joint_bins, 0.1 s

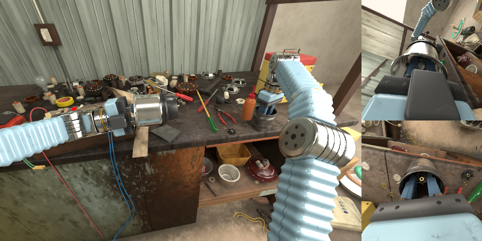R joints 13 29 -4 44 -17 100 -41, 541 -460 49, 1 1 -100, -35 94 0, 29. L joints 3 8 16 109 81 70 167, 441 -17 192, 2 -100 9, -19 -9 -98, 20. Torso joints 255. Camera 60 -17 417, 81 -15 -57, -18 -98 0

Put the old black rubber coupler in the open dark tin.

128 126 128 135 128 123 129 0 128 128 128 128 128 128 128 29 128
